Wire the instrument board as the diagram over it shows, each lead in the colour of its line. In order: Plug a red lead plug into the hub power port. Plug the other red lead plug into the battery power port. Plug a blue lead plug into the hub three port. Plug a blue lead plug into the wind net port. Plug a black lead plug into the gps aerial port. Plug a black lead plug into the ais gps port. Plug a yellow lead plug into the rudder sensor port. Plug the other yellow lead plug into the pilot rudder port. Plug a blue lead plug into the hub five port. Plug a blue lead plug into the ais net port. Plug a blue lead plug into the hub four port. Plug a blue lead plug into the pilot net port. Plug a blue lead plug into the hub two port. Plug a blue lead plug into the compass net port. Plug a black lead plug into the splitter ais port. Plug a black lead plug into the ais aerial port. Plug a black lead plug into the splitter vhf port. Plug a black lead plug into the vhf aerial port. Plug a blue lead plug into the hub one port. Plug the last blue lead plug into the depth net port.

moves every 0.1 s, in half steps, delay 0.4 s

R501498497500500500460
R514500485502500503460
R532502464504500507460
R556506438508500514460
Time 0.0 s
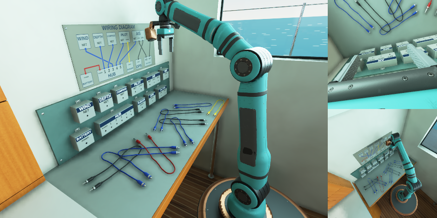C525 R502533512500600500448500414110

R575508415511500519460
R586512405515500526479
R592514400519500528500
R593514401520500530500
R593514400520500532500
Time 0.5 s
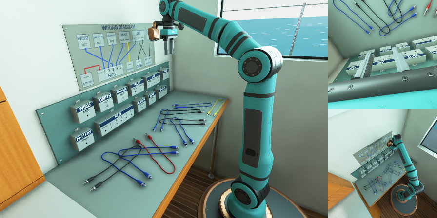C525 R507534507496600502449500414036

R591514400521500534500
R591514399521500534500
R593514400520500535500
R593516400520500535500
R592516401521500534500
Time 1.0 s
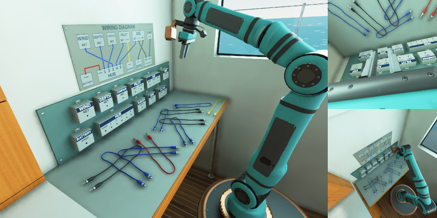C525 R525537488476596514449500414025

R590514402520500533500
R584512410517500527500
R575512422514502522500
R563512435512502517500
R558510442508500514500
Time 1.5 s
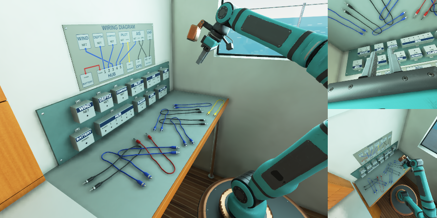C525 R544541468454584527449500414025

R553508446507500512500
R546508454506500508500
R531506470
R516502487501500502500
hold
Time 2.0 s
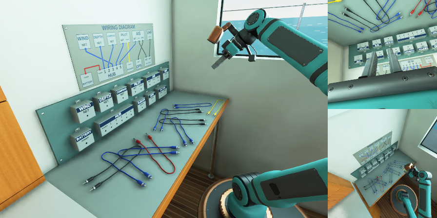C525 R558543452442573535449500414025

hold
hold
hold
hold
hold
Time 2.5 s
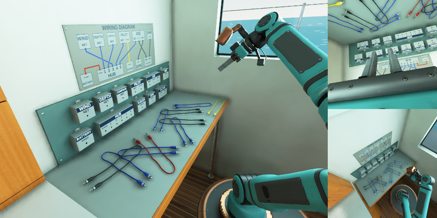C525 R562544447439570537449500414025

R503498503
hold
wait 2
E499497
E494479
E484448
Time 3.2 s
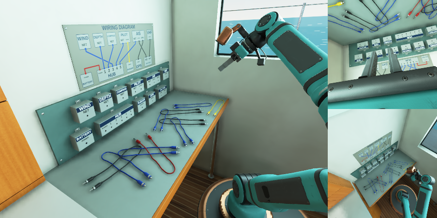C525 R562544447439571536449500414025

E473413
E465388
E463381
E468395
E478427
hold
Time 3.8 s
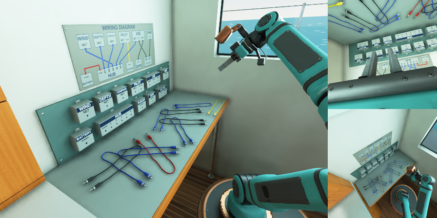C525 R563544448439571536449500414025

hold
hold
hold
hold
hold
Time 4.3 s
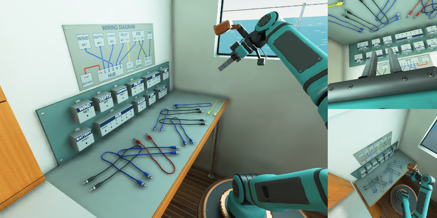C525 R563544448439571536449500414025

hold
E500513
E500539
E500574
E500608
E500632
E500643
E500637
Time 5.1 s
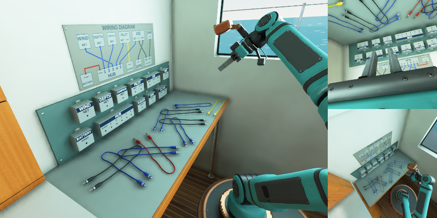C525 R563544448439571536449500414025

E500617
E500583
hold
hold
hold
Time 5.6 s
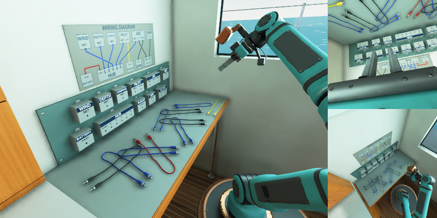C525 R563544448439571536449500414025

hold
hold
hold
hold
R487504498500502500503
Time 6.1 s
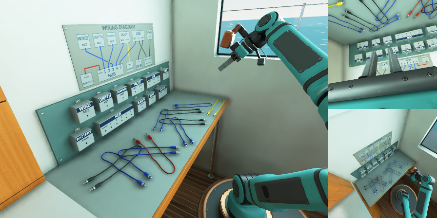C525 R563544448439571536449500414025

R473510493
R461514489500502500500
R457516487500502500500
R455516488500504500500
R456516490
R456516490501504502500
R456516490501504502500
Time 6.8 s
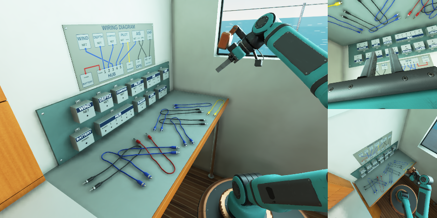C525 R559545447440571537448500415028

R455516489
R455516489498504501500
R452518489498504501500
R449518488
R449518489501504502500
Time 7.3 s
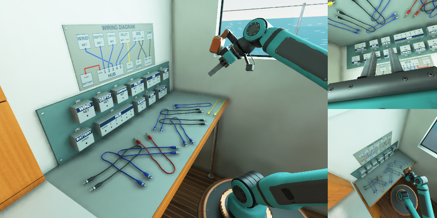C525 R550549444441571539445500416028

R448518487501504502500
R446520486500506500500
R440520484500506500500
R434522483500506500500
R430524482498506501500
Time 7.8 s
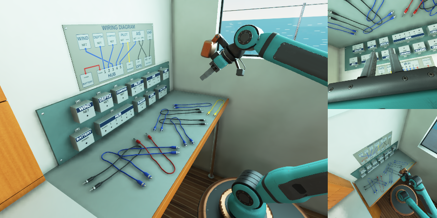C525 R541552442442571540443500418028

R422528479498506501500
R412532474498508501500
R402536472500510500500
R389540471500512500500
R380546467500514500500
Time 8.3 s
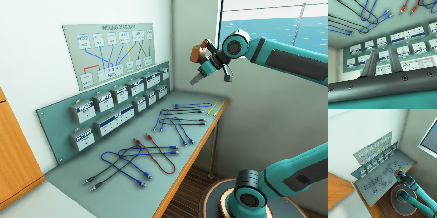C525 R529557439444571543439501420028

R372550465500514500500
R373556463500514500500
R377564464501514501500
R385574467501514501500
R395588469499514501500
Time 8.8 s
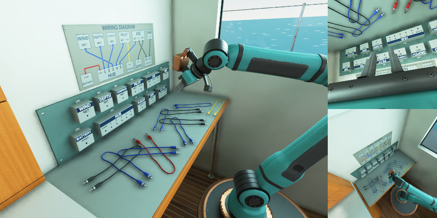C525 R510564434447571547433500425028

R406600471499514501500
R420612475499512501500
R431620479500512500500
R442626482500510500500
R449624484500510500500
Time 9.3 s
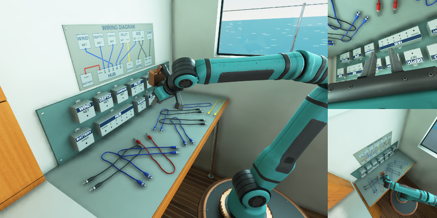C525 R485577427452571553426500433028

R460606486
R470580490500504500500
R484546495
hold
hold
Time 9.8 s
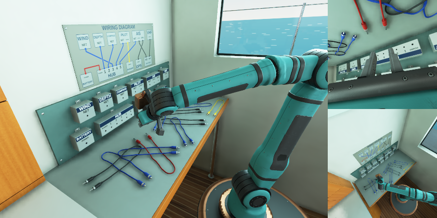C525 R471599423457571556421500439028

R503498500
hold
hold
hold
hold
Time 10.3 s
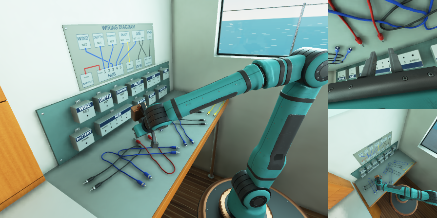C525 R466612422458571557420500441028

R501496498
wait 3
R496514509
R487532520500498500500
R479554532
R475568537500496500500
R480566530
R487554520
R496532509
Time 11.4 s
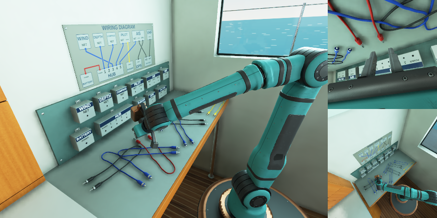C525 R465614422458571557420500440028

hold
hold
hold
hold
R500502500
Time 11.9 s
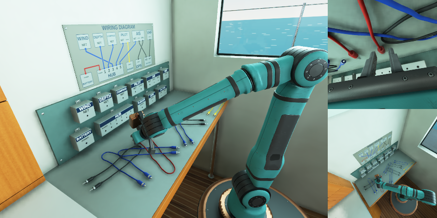C525 R461626428457571556421500439028

R500506500
R500510500
R503512500
R503512500
R503498500
hold
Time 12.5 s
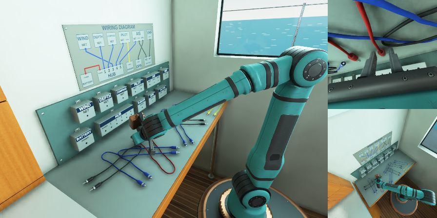C525 R461627428457571556421500439028

hold
hold
hold
hold
R503498500500500500472
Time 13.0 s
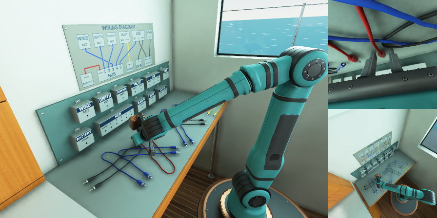C525 R461628428457571556421500439028

hold
hold
hold
hold
hold
R502466501
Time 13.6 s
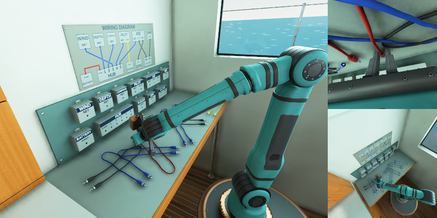C525 R461628428457571556421500439014

R503432502
R504388505500498500500
R507362508
R507346511502496501500
R509340515502496501500
R510340516502494501500
R511342519502494501500
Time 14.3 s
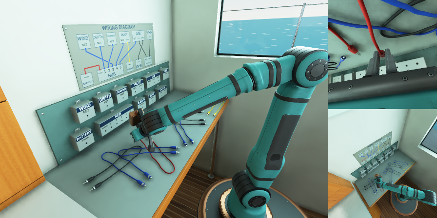C525 R461622428457571556421500439014

R512342520502494501500
R512342520503494503500
R512340520508494506500
R513338519511492512500
R513338519515492516500
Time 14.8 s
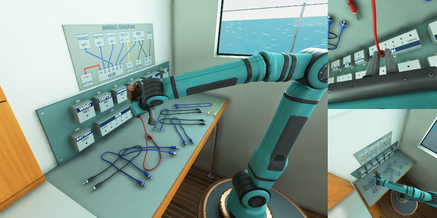C525 R463589431455570555423500436014

R511338521518492516500
R511338521519494518500
R511336521519494518500
R513336521520492519500
R513336521520492519500
